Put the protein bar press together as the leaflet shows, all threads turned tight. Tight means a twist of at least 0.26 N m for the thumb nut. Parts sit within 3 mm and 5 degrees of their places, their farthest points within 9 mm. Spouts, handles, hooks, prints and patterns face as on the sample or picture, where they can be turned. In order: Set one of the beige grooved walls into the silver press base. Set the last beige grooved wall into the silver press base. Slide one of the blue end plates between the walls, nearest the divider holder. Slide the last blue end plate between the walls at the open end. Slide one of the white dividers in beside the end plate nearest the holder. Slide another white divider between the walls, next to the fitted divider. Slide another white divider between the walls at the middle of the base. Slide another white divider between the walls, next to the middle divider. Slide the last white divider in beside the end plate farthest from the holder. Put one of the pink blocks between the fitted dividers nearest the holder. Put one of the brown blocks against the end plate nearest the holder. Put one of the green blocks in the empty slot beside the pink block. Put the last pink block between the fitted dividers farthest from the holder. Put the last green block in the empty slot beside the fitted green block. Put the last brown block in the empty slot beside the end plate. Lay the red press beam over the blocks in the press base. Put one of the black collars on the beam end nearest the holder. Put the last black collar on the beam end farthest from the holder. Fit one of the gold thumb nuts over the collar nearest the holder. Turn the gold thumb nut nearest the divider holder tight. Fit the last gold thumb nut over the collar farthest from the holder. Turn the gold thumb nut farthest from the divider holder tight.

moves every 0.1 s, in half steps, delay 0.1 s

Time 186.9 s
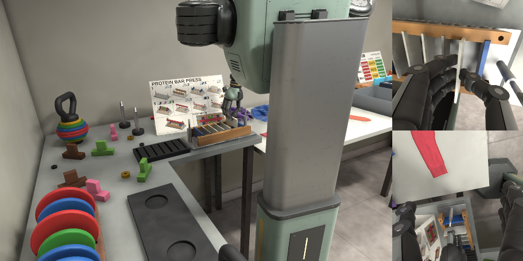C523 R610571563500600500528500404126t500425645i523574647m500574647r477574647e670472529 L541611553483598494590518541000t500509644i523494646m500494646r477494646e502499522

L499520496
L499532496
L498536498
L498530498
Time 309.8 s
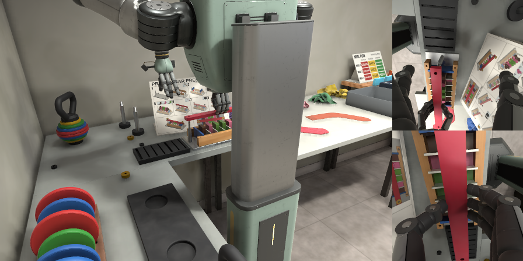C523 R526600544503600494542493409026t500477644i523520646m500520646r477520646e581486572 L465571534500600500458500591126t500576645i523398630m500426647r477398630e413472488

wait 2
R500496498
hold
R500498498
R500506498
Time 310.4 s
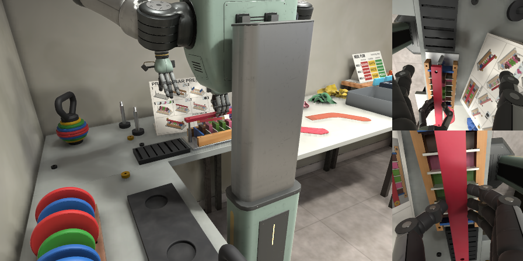C523 R526601544503600494542493409026t500477644i523520646m500520646r477520646e580487572 L465571534500600500458500591126t500576645i523398630m500426647r477398630e413472488

R502518498498500502500
R502530498
R502536498498500500500
R502528498
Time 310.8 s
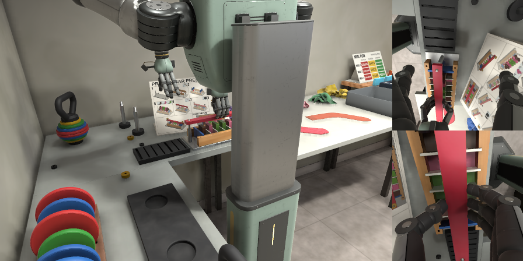C523 R526606544502600493542492410026t500477644i523520646m500520646r477520646e580491573 L465571534500600500458500591126t500576645i523398630m500426647r477398630e413472488

R500516498
R500506498
R503502496t500523491i500487496m500487496r500487496
Rt500508498i500495499m500495499r500495499
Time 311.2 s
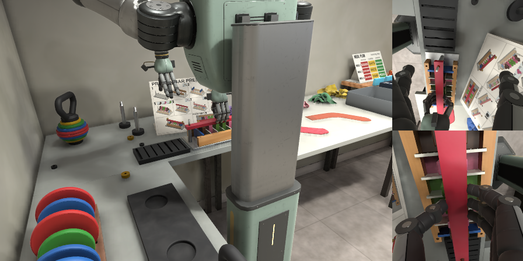C523 R526610544503600492542492410026t500477644i523520646m500520646r477520646e579494573 L465571534500600500458500591126t500576645i523398630m500426647r477398630e413472488

Rt500499500i500501500m500501500r500501500
R500500498
Ri500501500m500501500r500501500
Rt500499500i500501500
Rt500498500i500503500m500503500r500503500
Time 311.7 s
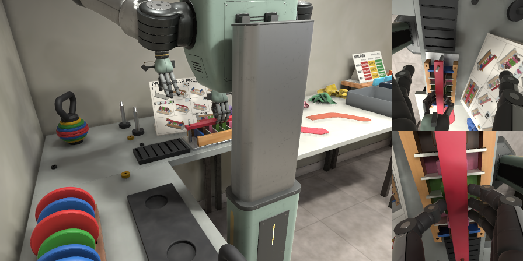C523 R526611544503600492542492410030t500475644i523523646m500522646r477522646e579495573 L465571534500600500458500591126t500576645i523398630m500426647r477398630e413472488

Rt500493500i500508500m500508500r500508500
Rt500492500i500507500
Rt500495500m500505500r500505500
Rt500499500
hold
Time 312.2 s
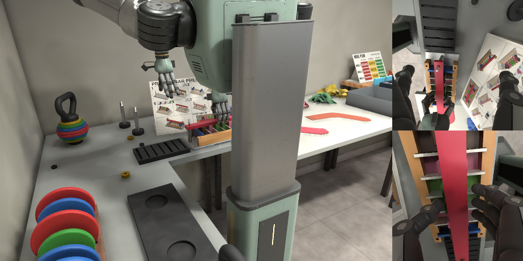C523 R526611544503600492542492410044t500468644i523530647m500529647r477529647e579495573 L465571534500600500458500591126t500576645i523398630m500426647r477398630e413472488

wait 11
R502486498 L500488498
R502470498 L500478498500498500500t500498500i500499499m500502500r500499499
R507448505502498500500e515458496 L503474496500490500500t500495500m500505500
R514430512502494500500e527444492 L503476496500482500500t500492500m500508500e507480497
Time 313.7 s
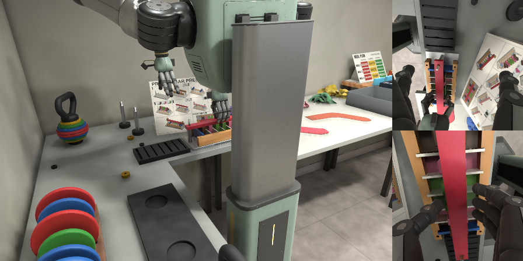C523 R526608544503600492542492410044t500469644i523530647m500530647r477530647e580493573 L465569534500600500458500591126t500575645i523398630m500427647r477398630e413471487

R527418526504490503500e550438489 L501482496498476500500t500490499m500510499e511472495
R539414540506490503500t500498500i500502500m500502500r500502500 L501488496498470500500t500490499m500510499e508482499
R545416549506490501500t500494500i500505500m500506500r500506500 L504492499498470500500t500492499m500510500e502496500
R545418551506488501500t500491500i500508500m500509500r500509500 L502494498498474500500t500493499m500510500e498502500
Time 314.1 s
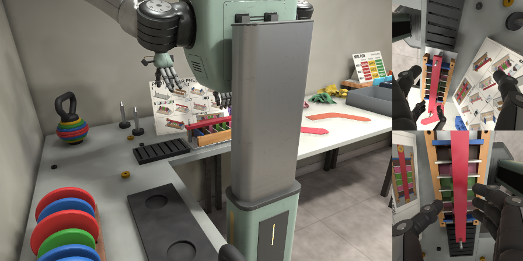C523 R531591550502600496547495412044t500469644i523530647m500530647r477530647e591480570 L465565534501600500443501582108t500564645i523399630m500438646r477399631e414467486

R540424546504490501500t500489500i500511500m500511500r500511500 L500496498500482500500t500494500m500511500
R535434537504492501500t500488500i500512500m500511500r500511500 L500496498500488500500t500493500m500512500
R525454526504494501500t500487500i500512500m500511500r500512500 Lt500493500m500512496
R516472514502496500500t500487500i500512500m500512500r500512500 Lt500492500m500512491
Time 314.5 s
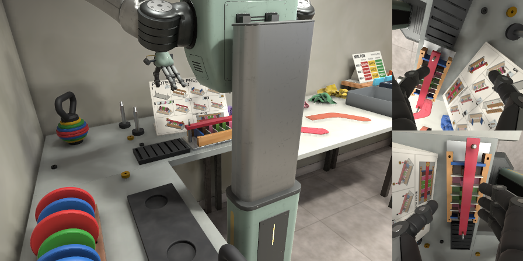C523 R540575561501600499554499416066t500458645i523541647m500541647r477541647e606470565 L465565534501600499431501572088t500557645i523399630m500451646r477399631e414467486

R507486505t500487500i500512500m500512500r500512500 L498498498t500491500m500511487
Rt500487500i500512500m500512500r500511500 Lt500491498m500510488
Rt500487500i500511500m500511500r500511500 Lt500491495m500509493
Rt500488501i500511500m500511500r500511500 Lt500491492m500503497
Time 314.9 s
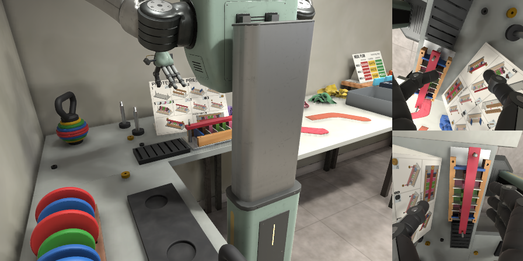C523 R542571563500600500555499417094t500444645i523556647m500556647r477556647e610469563 L465564534501600499431501572063t500548645i523399630m500467634r477399631e414467486

Rt500487500i500511500m500511500r500512500 Lt500491489m500502499
Rt500488500i500511500m500511500r500511500 Lt500490488m500504500
Rt500492500 L505498497t500490491
Rm500504500r500503500 Lt500492495m500503500
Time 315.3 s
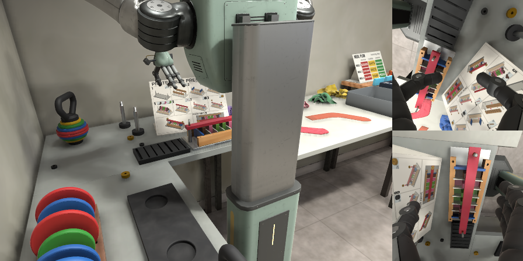C523 R542571563500600500555499417124t500429645i523571647m500570647r477571647e609469563 L465564534501600499431501572046t500535634i523399630m500472631r477399631e414467486

Rt500498500i500501500 Lt500502503i500499499m500504498r500499499
Lt500497501i500501501m500515493r500501501
Lt500503500i500499499m500500499r500498498
Lt500499498i500498498m500496502r500498498
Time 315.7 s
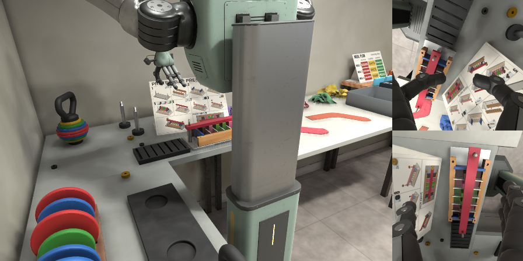C523 R542571563500600500555499417126t500424645i523574647m500574647r477574647e609469563 L466564534501600499431501572034t500531631i523399631m500479629r477399631e415467486

Lt500497499
Li500497497r500497497
hold
hold
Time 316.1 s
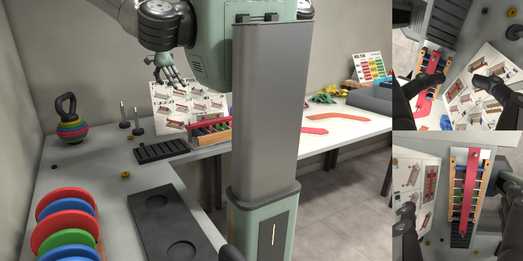C523 R542571563500600500555499417126t500424645i523574647m500574647r477574647e609469563 L466564534501600499431501572035t500529629i523400631m500476631r477400631e415467486

hold
L496506497500496500500
L490514497500492500500
L480526495500484500500
L471540494500476500500
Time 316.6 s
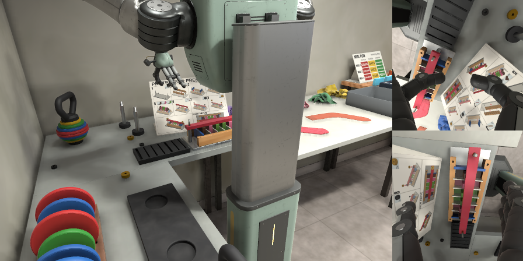C523 R542571563500600500555499417126t500424645i523574647m500574647r477574647e609469563 L465566534501600499429501570034t500527629i523399631m500475631r477400631e414468486

L462552495500470500500
L456558494500466498500
L456562494500464498500
L456562494500464500500
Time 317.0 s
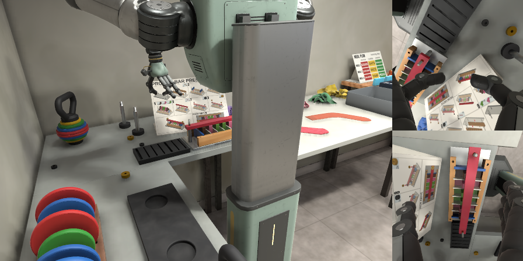C523 R542571563500600500555499417126t500424645i523574647m500574647r477574647e609469563 L457577533502600499416502554034t500527629i523399631m500475631r477400631e409476484

L456560494500464500500e483536490
L458560494500464500500
L460558494500464500500
L458558496500462500500
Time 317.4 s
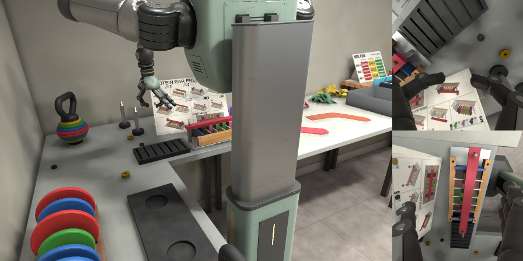C523 R542571563500600500555499417126t500424645i523574647m500574647r477574647e609469563 L448590532502600499404503529034t500527629i523399631m500475631r477400631e405484481

L460556496502464500500
L462556495502464500500
L466554495500464500500
L468552495500464498500e493532493
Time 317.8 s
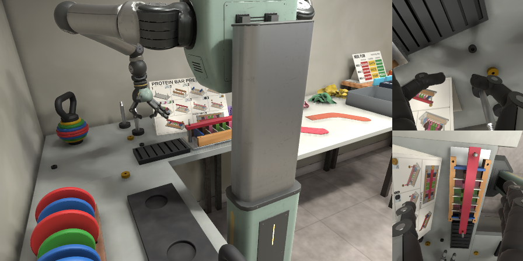C523 R542571563500600500555499417126t500424645i523574647m500574647r477574647e610469563 L439603531503600500400503501034t500527629i523399631m500475631r477400631e401493478

L474552496500464498500e495532495
L476552497502466500500e496534497
L482550495502468500500e500532502
L488544496500472500500e503530505
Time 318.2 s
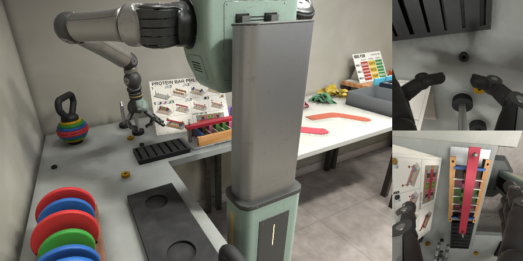C523 R542572563501600500555499417126t500424645i523574647m500574647r477574647e609469563 L433615531503600501403503474034t500527629i523399631m500475631r477400631e400501476

L494538497500484500500
L500528498
L500514498
hold
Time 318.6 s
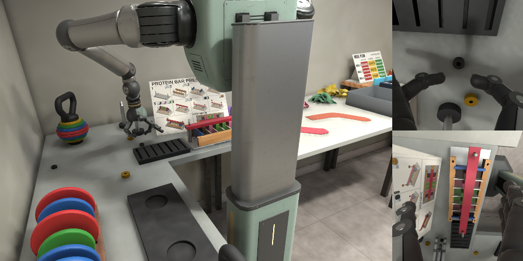C523 R542571563500600500555499417126t500424645i523574647m500574647r477574647e609469563 L431624530503600501408504462034t500527629i523399631m500475631r477400631e401506477

hold
L502498498
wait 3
L502498500
hold
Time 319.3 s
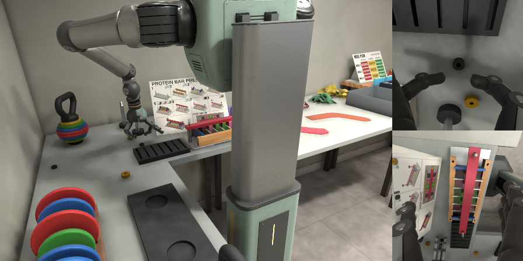C523 R542571563500600500555499417126t500424645i523574647m500574647r477574647e609469563 L431624530503600501408504462034t500527629i523399631m500475631r477400631e401506477

hold
hold
L500508498500498500500
L500518498
L500532500
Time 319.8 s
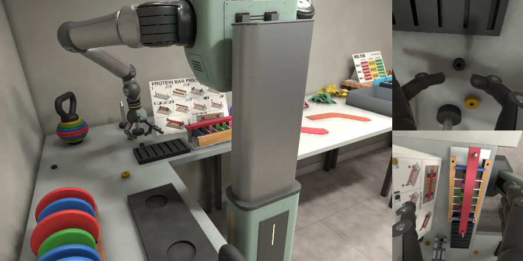C523 R542571563500600500555499417126t500424645i523574647m500574647r477574647e609469563 L431626531503600501408504461034t500527629i523399631m500475631r477400631e401507477

L500538500
L498538498
L500530500
L500524498
